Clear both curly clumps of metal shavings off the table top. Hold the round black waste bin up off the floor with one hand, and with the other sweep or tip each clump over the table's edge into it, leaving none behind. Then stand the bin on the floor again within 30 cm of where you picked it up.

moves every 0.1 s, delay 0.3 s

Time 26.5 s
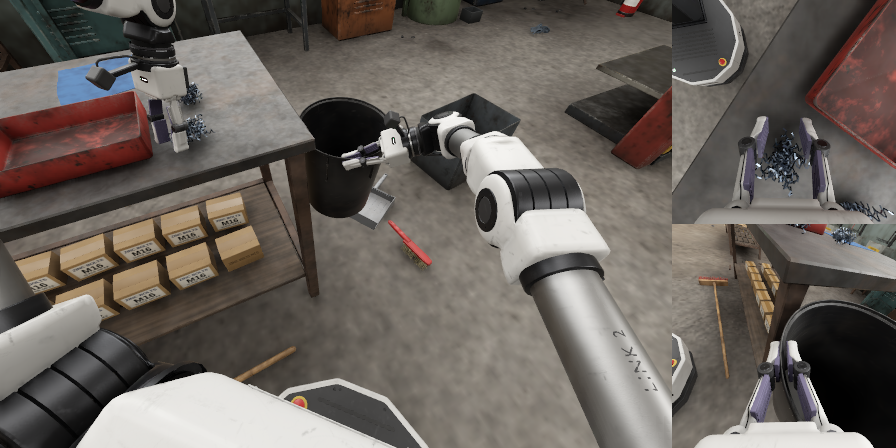C553 R513615382407537502491472596006e562568306 L425587370484595475417501556040e411505313

L504498515502520499500
L507499515502520498500
L509499515502520498500
L513499516503520497500
L517499516503520496500
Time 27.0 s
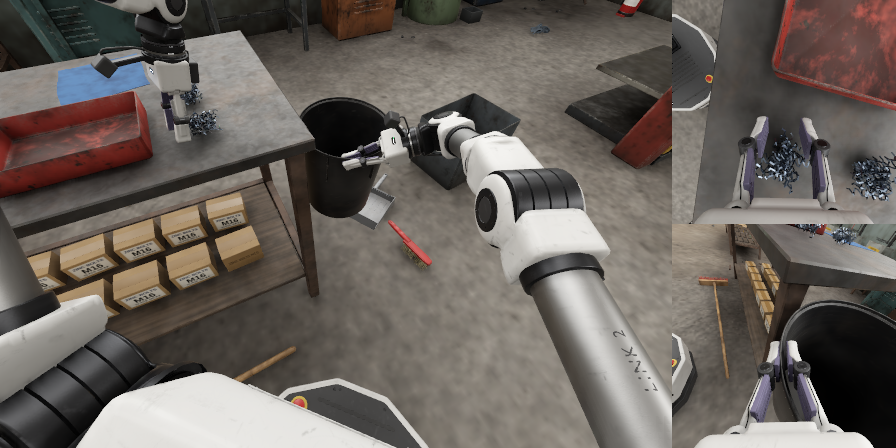C553 R513615382407537502491472596006e562568306 L426587378479596484442501581040e417504315

L524499516502518496500
L529499515502516495500
L534499513502513495500
L535499510502509495500
L536499507502505494500
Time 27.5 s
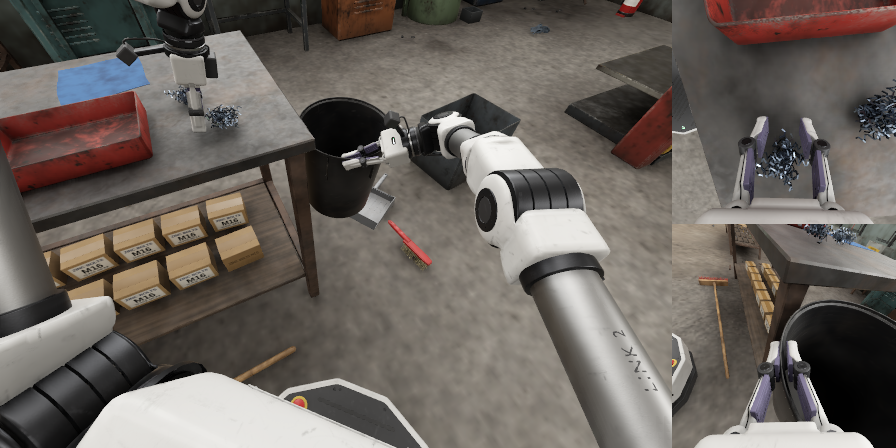C553 R513615382407537502491472596006e562568306 L435588387481598494473500596040e425504318

L536499506502501494500
L536499504501498494500
L537499503501495494500
L537499502502490494500
L537499501502486494500
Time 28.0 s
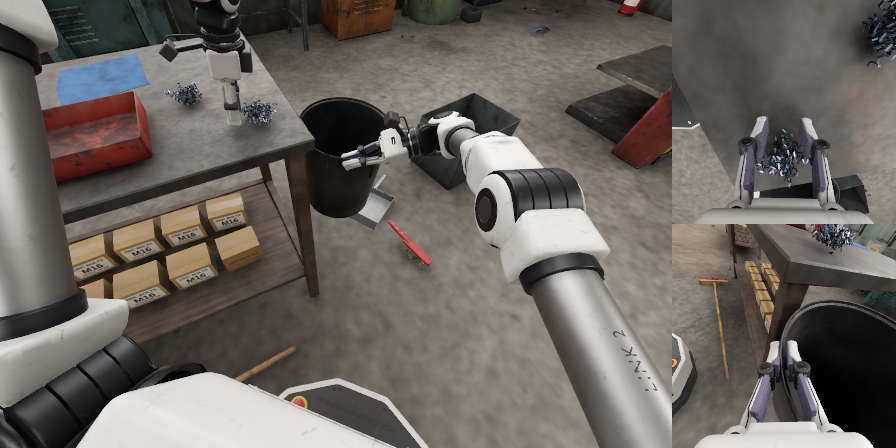C553 R513615382407537502491472596006e562568306 L453588392489599498484500599040e438504321

L536499502502485495500
L535499504501486495500
L534499508501490497500
L531499510
L523499508500498499500
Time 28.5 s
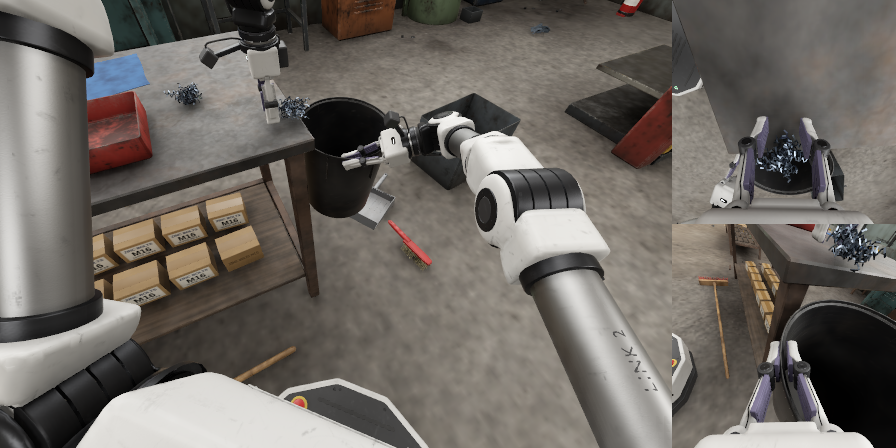C553 R513615382407537502491472596006e562568306 L472588394498600500466499594040e450505322

L515499504
L507498501
hold
hold
hold
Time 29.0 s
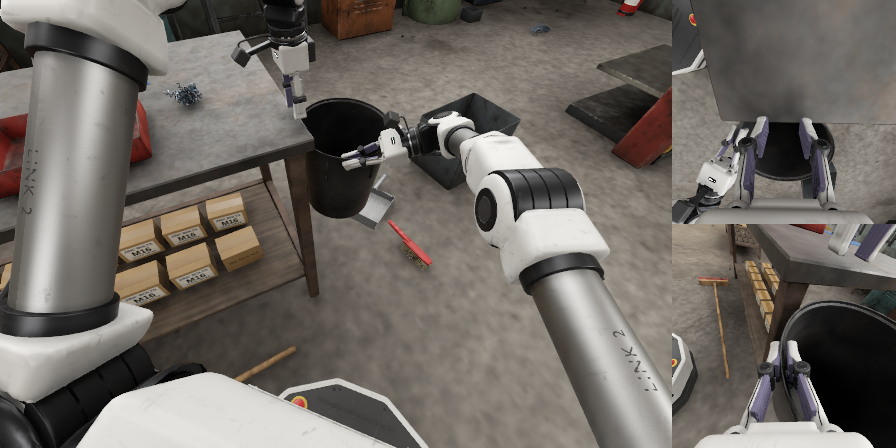C553 R513615382407537502491473596006e562568306 L483588398499600500460500592040e461509325

hold
hold
hold
hold
L499491498
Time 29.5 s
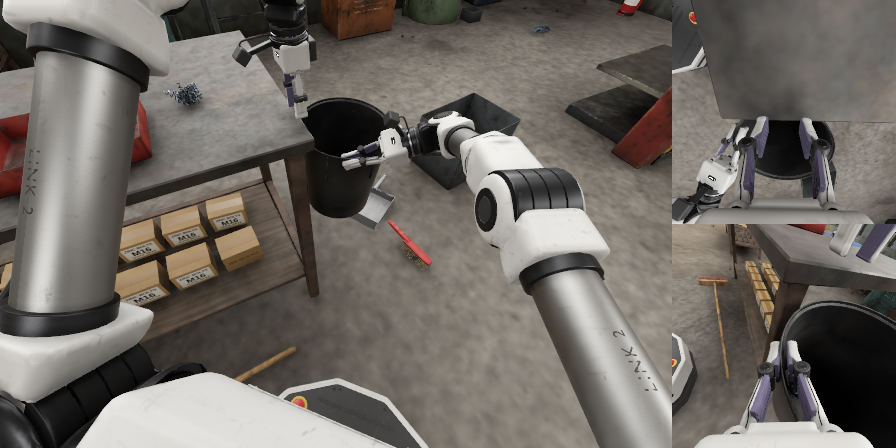C553 R513615382407537502491473596006e562568306 L484588398500600500460500591040e461509325

L497482497
L492469497500501500500
L485461498500503501500
L471468502500507502500
L457481507500511503500
L449493511500513504500
L447497512500514505500
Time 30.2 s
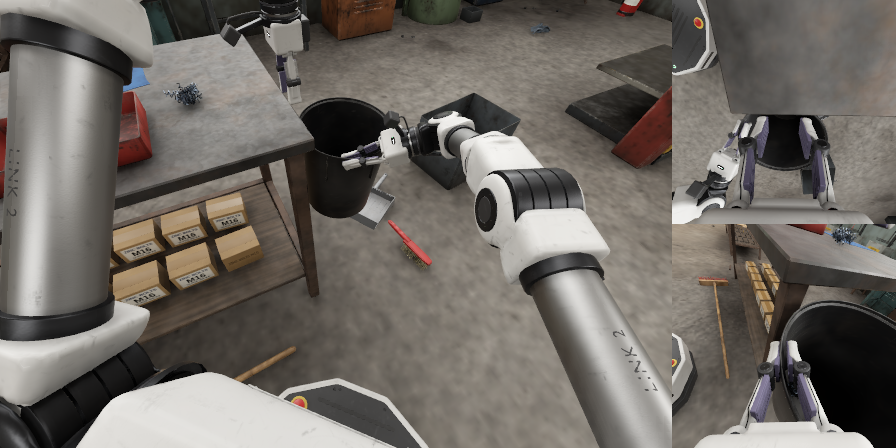C553 R513615382407537502491473596006e562568306 L480577397500600500461500592040e458506323

L447499511500514505500
L447499511500515505500
L447499512500515505500
L447499512500514506500
L447499512501514506500
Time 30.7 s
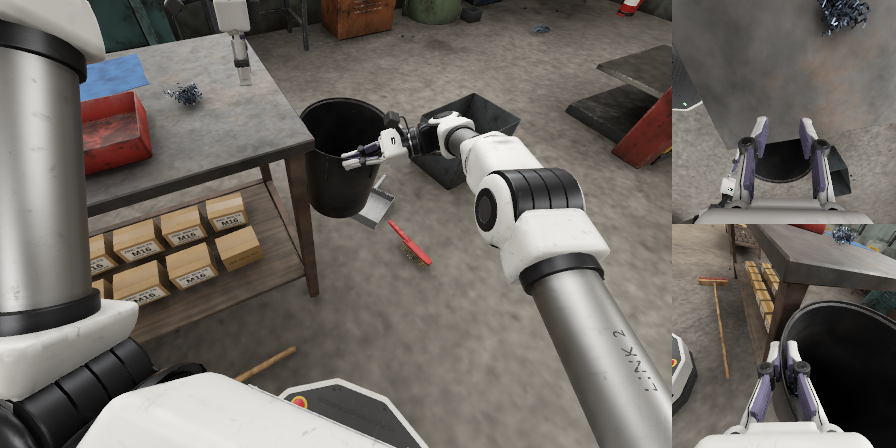C553 R513615382407537502491473596006e562568306 L456572403494600500483499598040e444508325

L447499512501515505500
L447499512500515505500
L447500512500514506500
L449500511501514506500
L453499510501513505500
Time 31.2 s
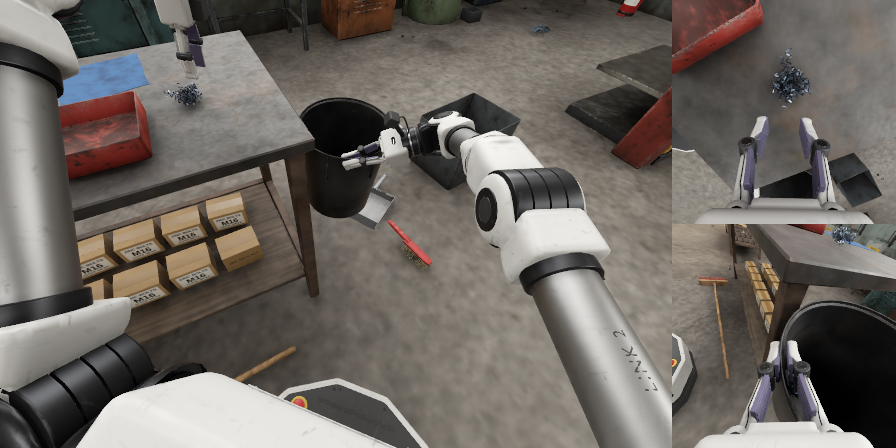C553 R513615382407537502491473596006e562568306 L428572411488599503509498600040e431515329

L465499507500510504500
L477499504500506503500
L489499501501503502500
L496499499
L500499498500501501500
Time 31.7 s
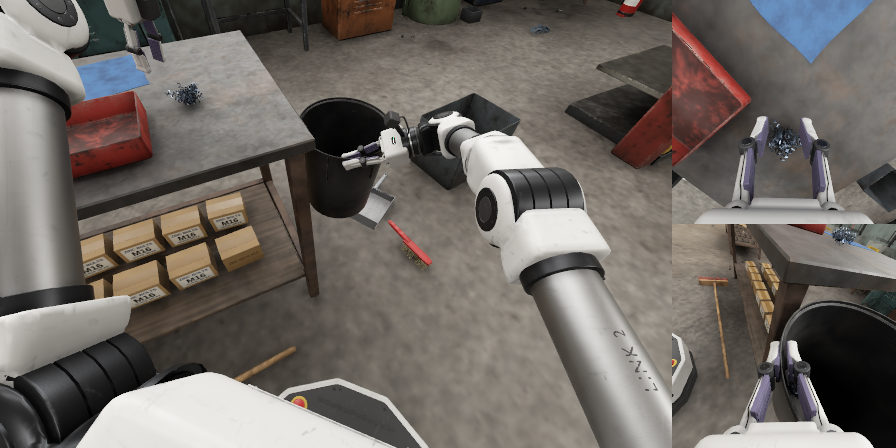C553 R513615382407537502491473596006e562568306 L404572417482598506531499595040e424526335

hold
hold
hold
hold
hold
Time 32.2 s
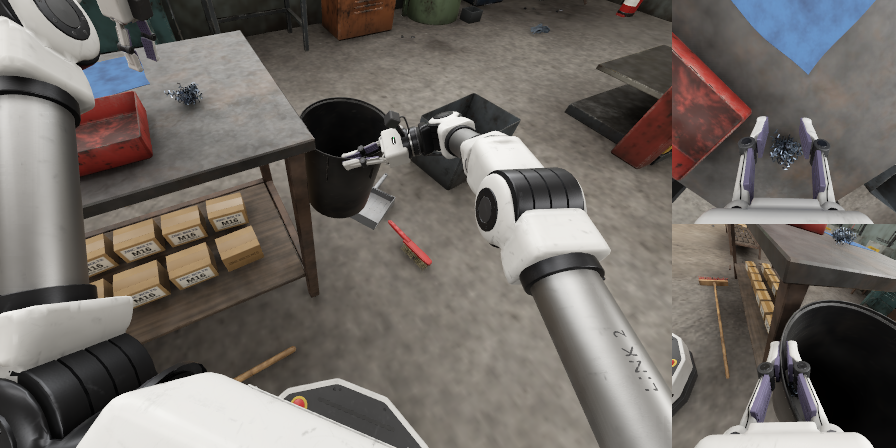C553 R513615382407537502491473596006e562568306 L401572418481598507534500594040e423529336

hold
L501499496
L502499495
hold
L501499497
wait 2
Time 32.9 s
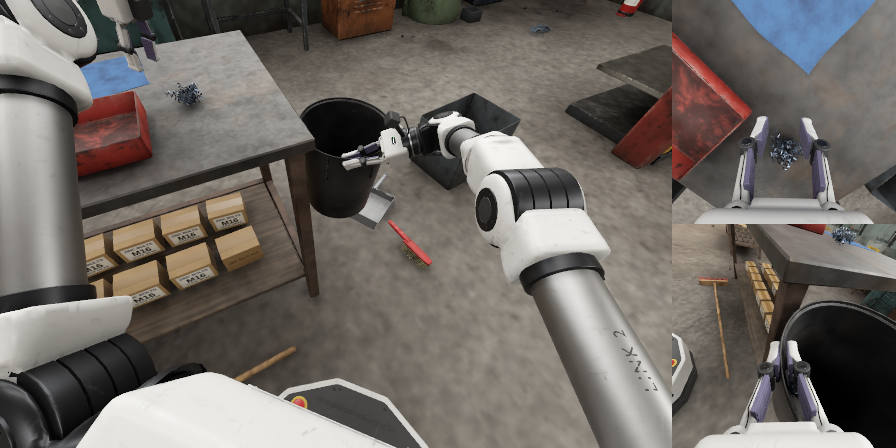C553 R513615382407537502491473596006e562568306 L401572418481598507534500594040e423528336

L501505497
L501512497
L501524496501499500500
L504533496
L513531493500498500500
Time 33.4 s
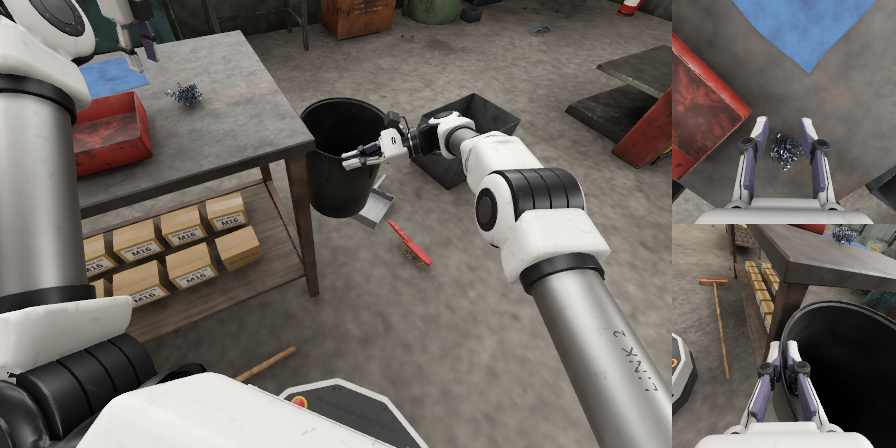C553 R513615382407537502491473596006e562568306 L401573418481598507534500594040e423527336

L522521490500496499500
L530509486500495499500
R501497497 L533501485500495498500
L535498485500494497500
L534499486499493497500
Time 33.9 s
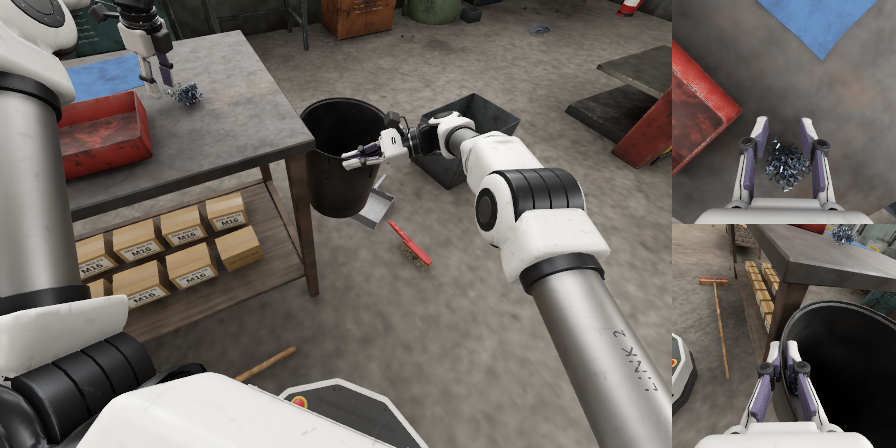C553 R513615382407537502491473596006e562568306 L406587416481598506531500595040e421524333

L535499487499493497500
L535499488499493496500
L536498489499493495500
L536498491499494496500
L536499492500495496500
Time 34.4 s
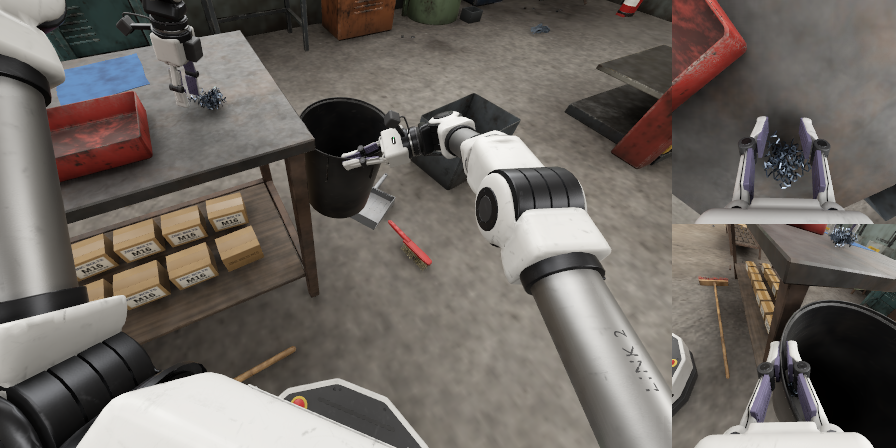C553 R513614382407537502491473596006e562568306 L423588409483598504520499598040e426517330

L536499493500496496500
L536499494499498496500
L537499495499499496500
L537500496500499496500
L537499496500500495500
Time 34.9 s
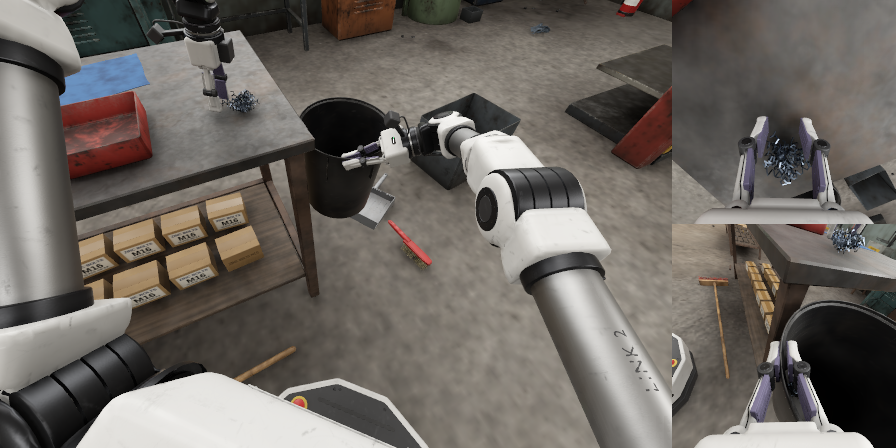C553 R513614382407537502491473596006e562568306 L441588405489599502510499599040e435512328

L537499496500502495500
L536499497500503496500
L537499497500504496500
L536499496500504497500
L535499495
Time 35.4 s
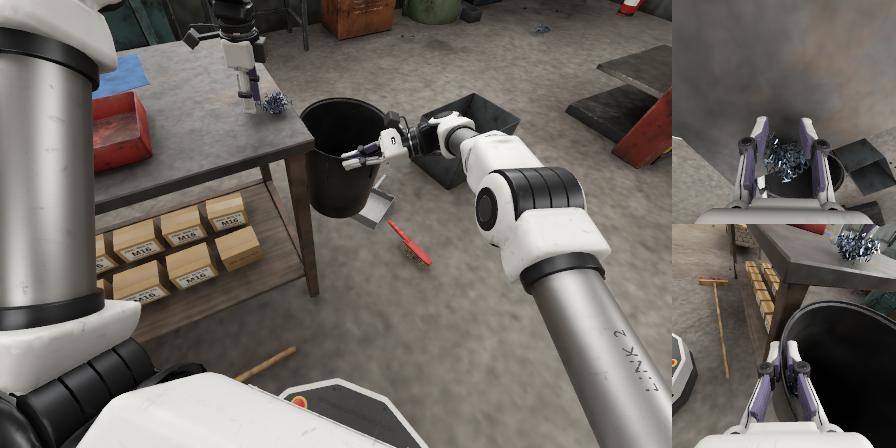C553 R513614382407537502491473596006e562568306 L460588403496600501510499600040e446511328

L532498495
L525498496500500499500
L516497497
L507492498
L501484498
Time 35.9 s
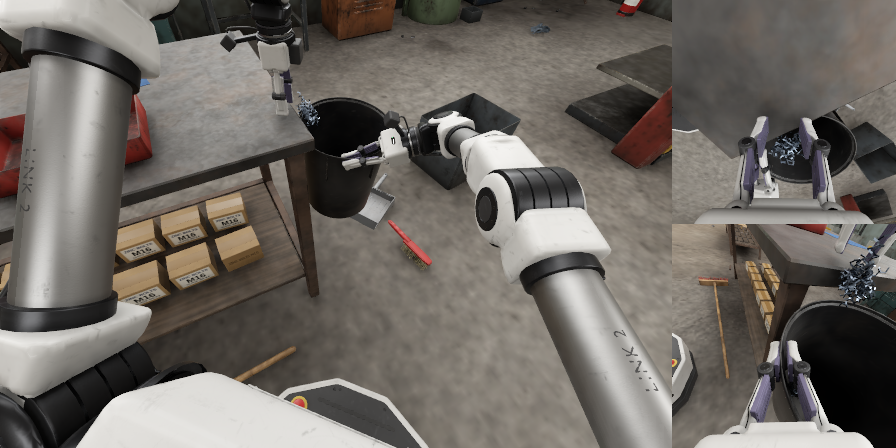C553 R513614382407537502491473596006e562568306 L478589402499600501514499599040e458511327

L497472498
L495464499
L495468499
L497478499
L499489499
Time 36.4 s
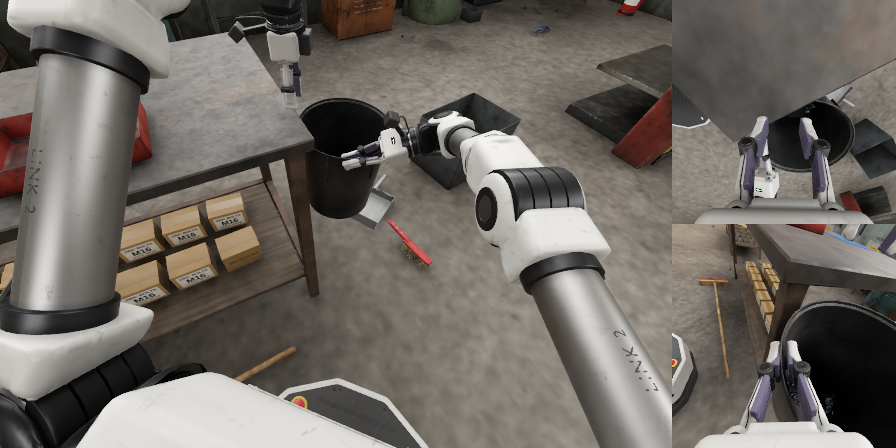C553 R513615382407537502491473596006e562568306 L482582401500600501514499599040e460510326

hold
L500498498
hold
hold
hold
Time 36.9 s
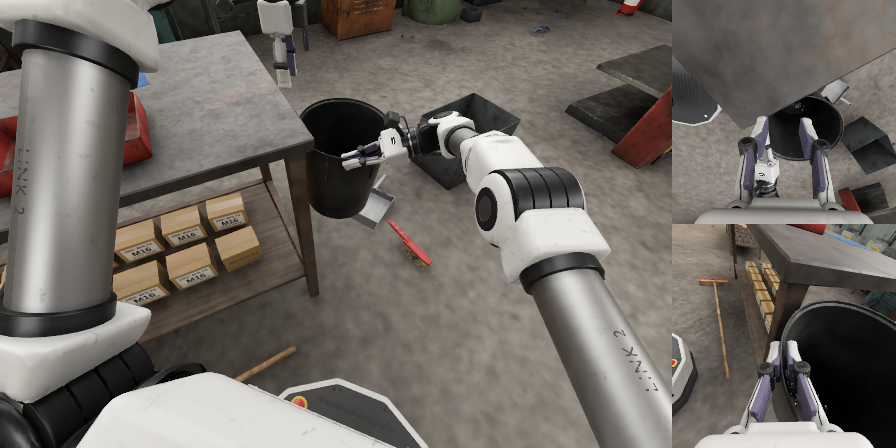C553 R513615382407537502491473596006e562568306 L480573401500600501514499599040e459509325

hold
L500499500
hold
hold
L500499498
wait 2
R504502497502502501500 L501496497
R509508495502504501500 L503493497
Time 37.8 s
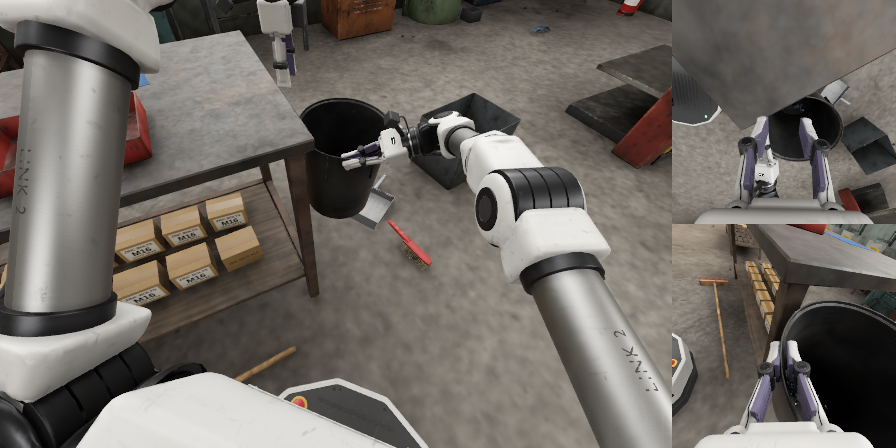C553 R513614382407537502491473596006e562568306 L480573402500600501514499599040e459509325

R515518492502507501500 L504488495
R518528490501509500500 L505484494
R514539487500509500500 L506481493
R508545485500509499500 L506481494
R503549485500509499500 L504486495
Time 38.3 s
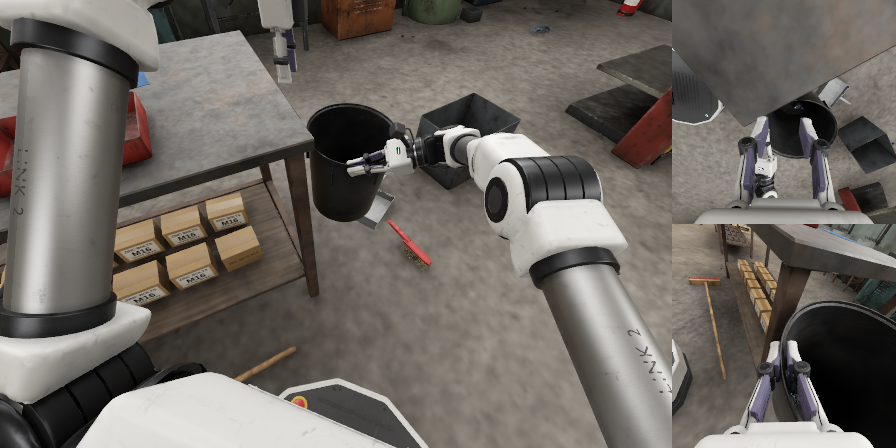C553 R517621381407536510499472596006e563563306 L481570401500600501514499599040e459508324

R501549485500508499500 L503491496
R500551485500508499500 L502495497
R501551485500508499500
R501550485500509499500
R501550485500509499500
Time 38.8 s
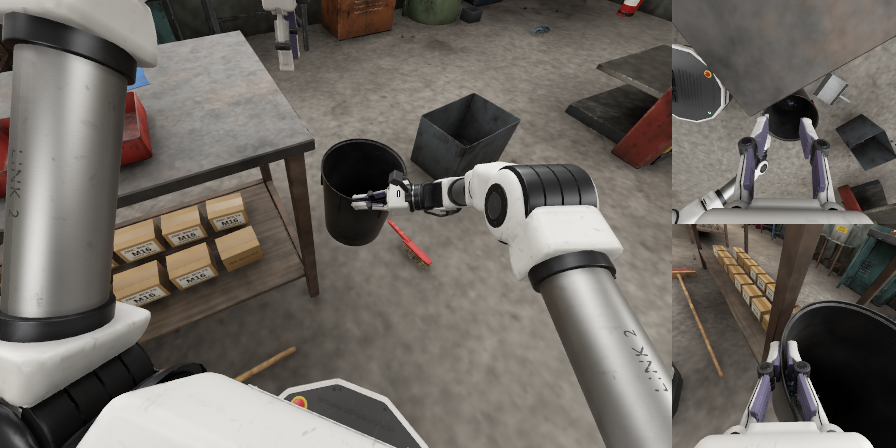C553 R520645374410537524515473595006e564566306 L483563399500600501514499599040e460506322

R501550485500509499500
R501550485500508499500
R501550485500509499500
R501550485500509499500
R500550486500509498500
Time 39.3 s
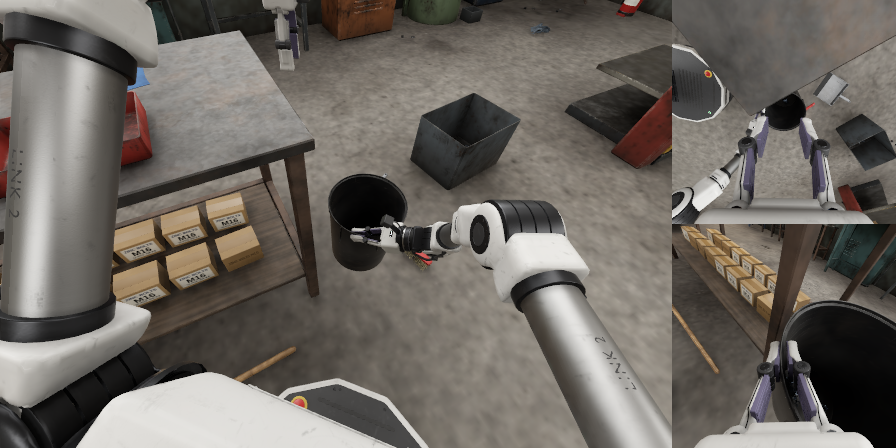C553 R520672367416539538530475592006e565582305 L483563399500600501514499599040e461506322

R500550486500509498500
R501550486500509499500
R501549486500509499500
R501549486500509498500
R501545487500509498500
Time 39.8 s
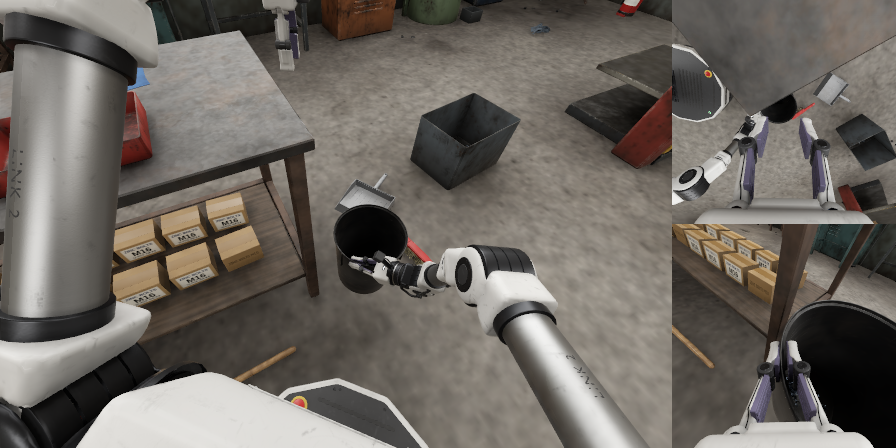C553 R520700360423541550543476587006e565603300 L483563399500600501514499599040e460506322

R501533490501507499500
R501520493501505499500
R501508497
hold
R500498500
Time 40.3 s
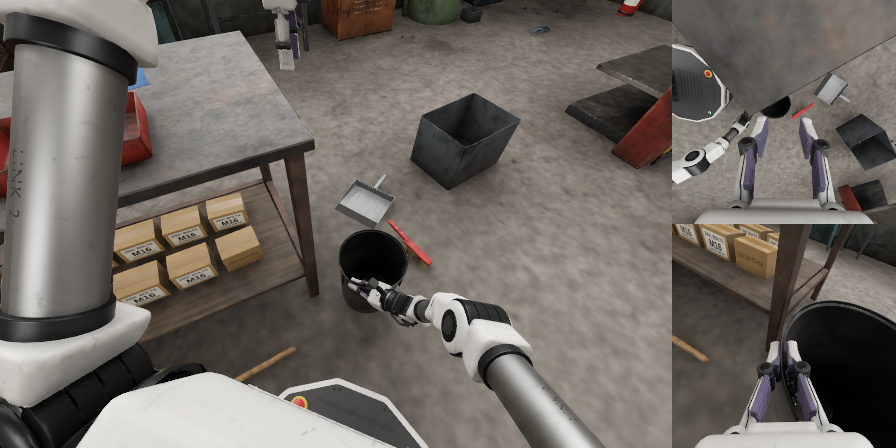C553 R520722354431542559555477581006e563628287 L483563399500600501514499599040e460506322

hold
hold
R501500500e500503499 L500501498
R501507499e500508501 L500507498e501513504
R501515499e500517501 L500516498e501522504
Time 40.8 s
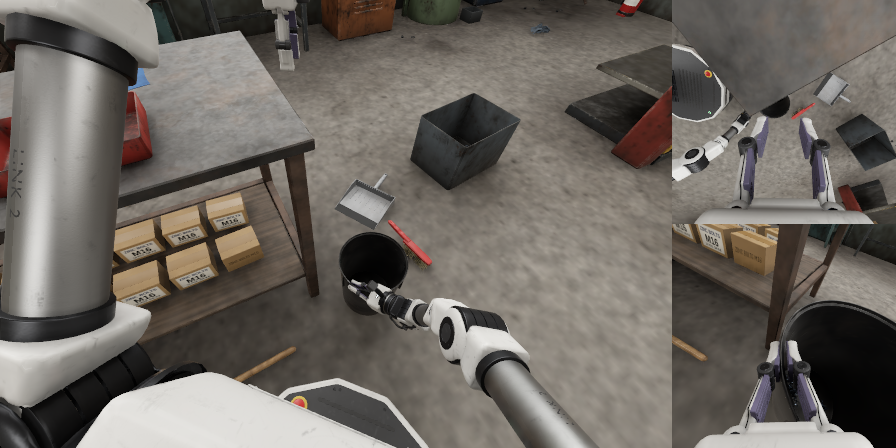C553 R520724354432543559555477580006e563631285 L483563399500600501514499599040e461506323

R500522500501500499500e499524499 L501522499e501527504
R500523500e499526498 L501524499e501528504
R500519500e500522500 L501520498e501526504
R500512500e500516499 L500513498e501519503
hold
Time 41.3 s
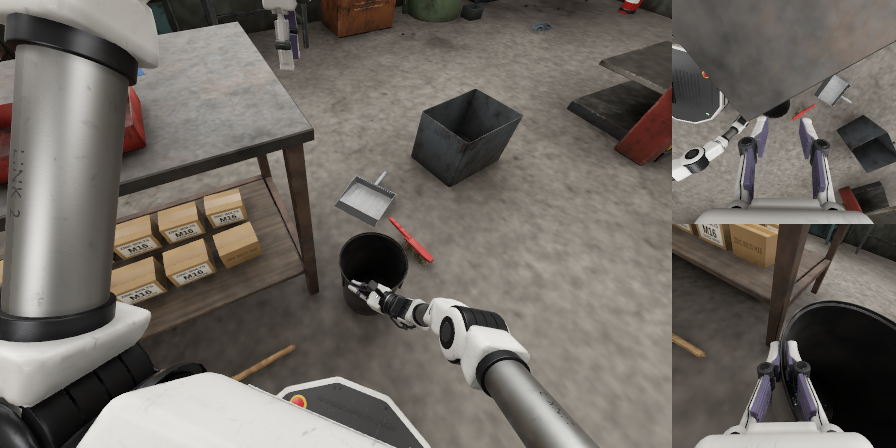C553 R520724354432544559555478580006e563629285 L483563399500600501514499599040e460505323

R501499499 L500499498
hold
hold
R500500499500500499540
R500500499500500499540
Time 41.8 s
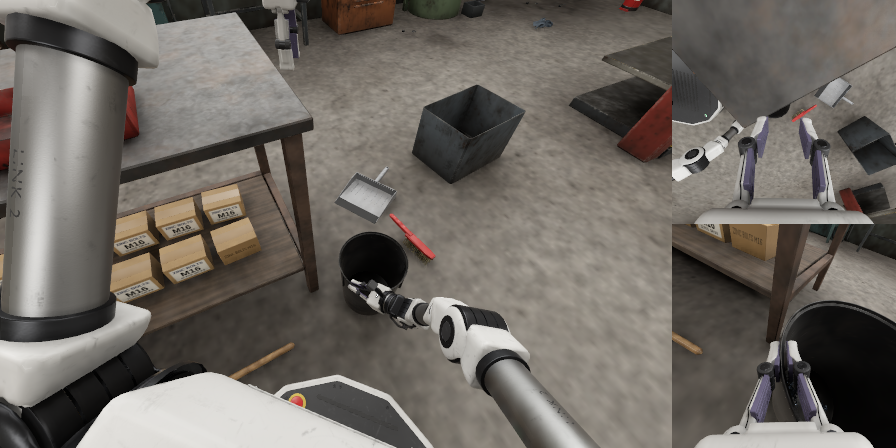C553 R520724354432543559555477580006e563630286 L483563399500600501514499599040e461507323

R500499499501500500540
R500499499501500500535
hold
hold
R500498499
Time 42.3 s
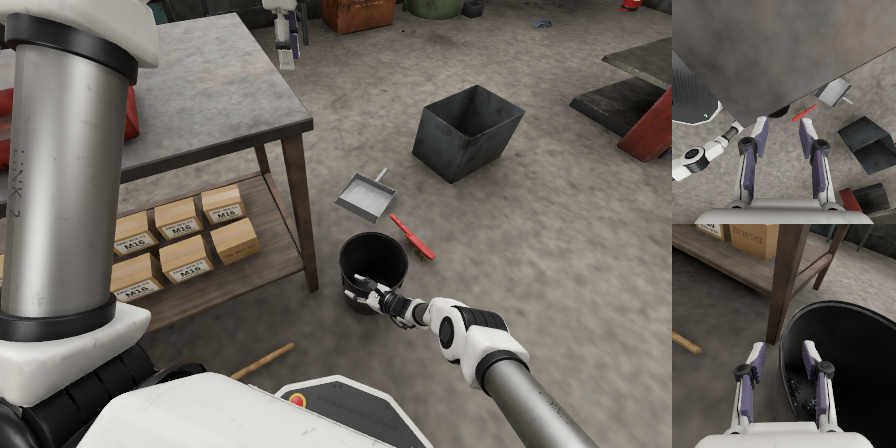C553 R520724354432543559555477580054e563630286 L483563399500600501514499599040e461507323

R501493498
R503486497
R505475496
R507464494
R511457491
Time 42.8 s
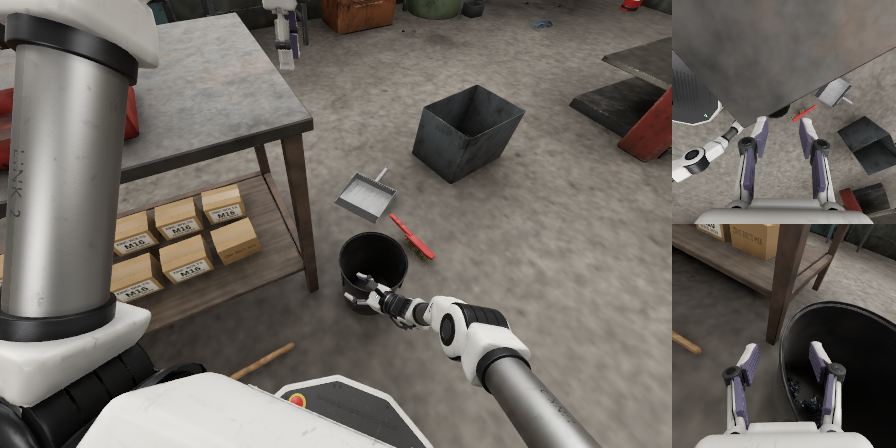C553 R520723354432544559555477580064e563629286 L483563399500600501514499599040e461507323

R515457487
R519459485
R520462484
R517471487
R511480491
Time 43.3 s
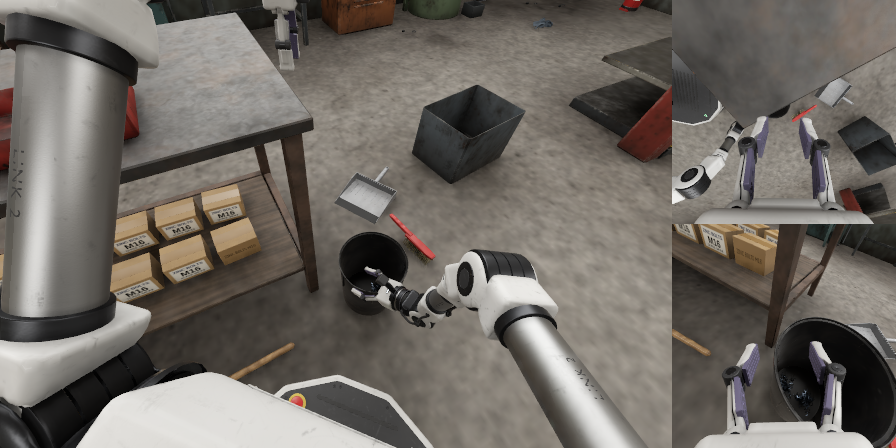C553 R526704349433544560556476580064e566606300 L483563399500600501514499599040e461506323

R506490495
hold
hold
hold
hold
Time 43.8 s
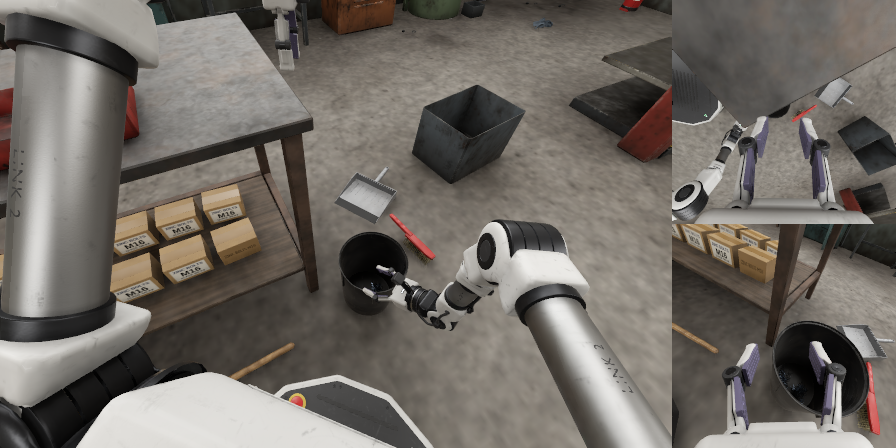C553 R532694344433544559555477580064e571591304 L483563399500600501514499599040e460506323

hold
hold
R500500499
hold
hold
R500499500
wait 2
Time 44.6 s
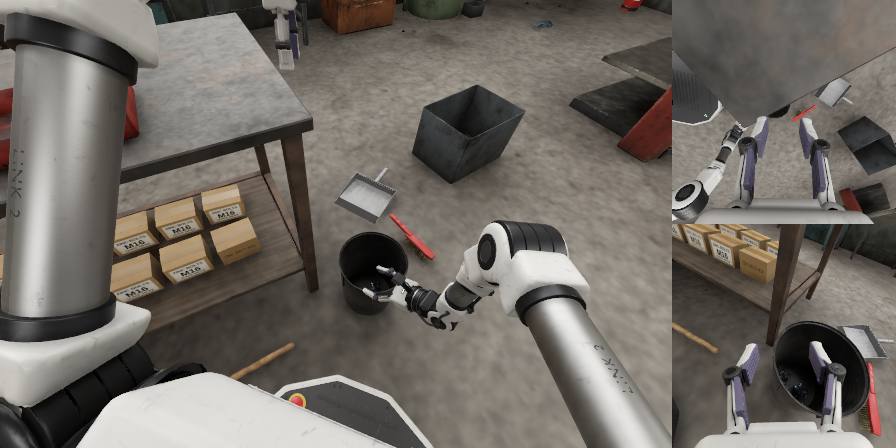C553 R532694344432544559555477580064e571592304 L483563399500600501514499599040e460506323

hold
hold
hold
hold
hold
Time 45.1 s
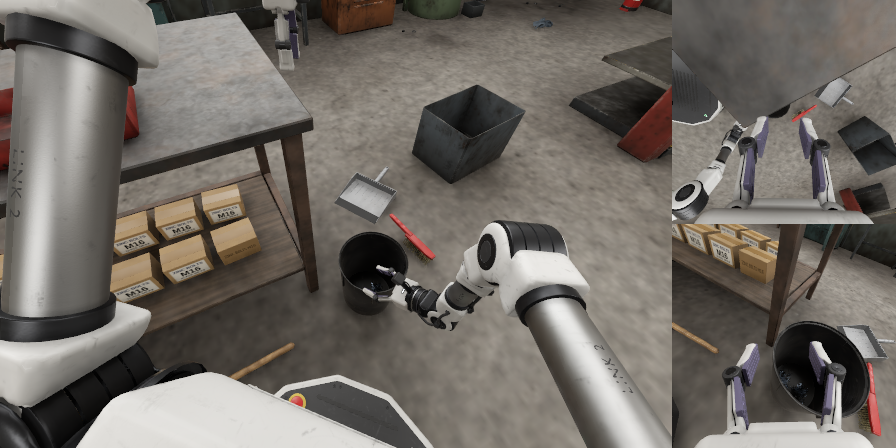C553 R532694344432544559555477580064e571592304 L483563399500600501514499599040e460506323

hold
hold
hold
hold
hold
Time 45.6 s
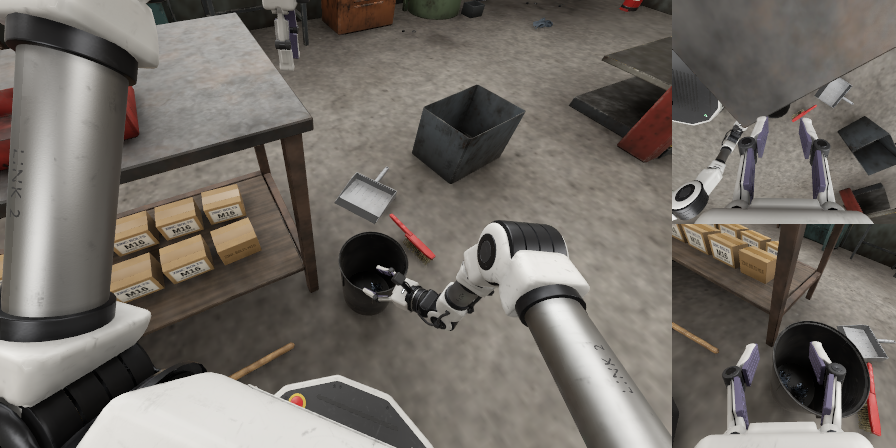C553 R532694344432544559555477580064e571592304 L483563399500600501514499599040e460506323

done
